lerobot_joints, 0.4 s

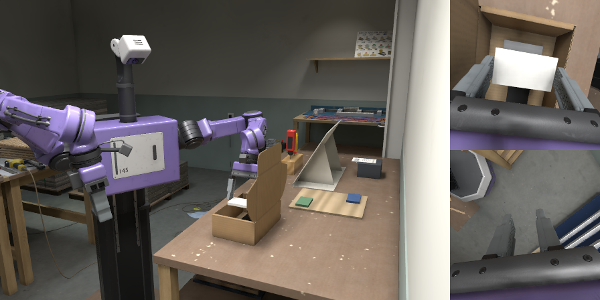R joints 143 39 38 84 110 95 -92, 555 -262 241, 1 17 -99, 100 -7 0, 34. L joints 130 81 53 128 81 81 -44, 431 245 118, 16 -33 -93, -90 -44 0, 89. Torso joints 732. Base. Camera 1372 -485 574, -80 56 -23, 58 82 -1
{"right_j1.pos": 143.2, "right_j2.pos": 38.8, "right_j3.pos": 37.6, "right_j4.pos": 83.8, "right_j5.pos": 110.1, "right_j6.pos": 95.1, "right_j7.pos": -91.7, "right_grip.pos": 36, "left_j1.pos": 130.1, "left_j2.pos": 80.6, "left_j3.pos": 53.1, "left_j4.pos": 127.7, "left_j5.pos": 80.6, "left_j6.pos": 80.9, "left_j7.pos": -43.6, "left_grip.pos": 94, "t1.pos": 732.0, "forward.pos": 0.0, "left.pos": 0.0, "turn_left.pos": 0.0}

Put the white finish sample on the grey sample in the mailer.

{"right_j1.pos": 143.2, "right_j2.pos": 38.8, "right_j3.pos": 37.6, "right_j4.pos": 83.7, "right_j5.pos": 110.1, "right_j6.pos": 95.1, "right_j7.pos": -91.8, "right_grip.pos": 36, "left_j1.pos": 128.2, "left_j2.pos": 75.6, "left_j3.pos": 53.2, "left_j4.pos": 126.1, "left_j5.pos": 82.8, "left_j6.pos": 75.9, "left_j7.pos": -39.8, "left_grip.pos": 88, "t1.pos": 732.0, "forward.pos": 0.2, "left.pos": -0.2, "turn_left.pos": 0.0}
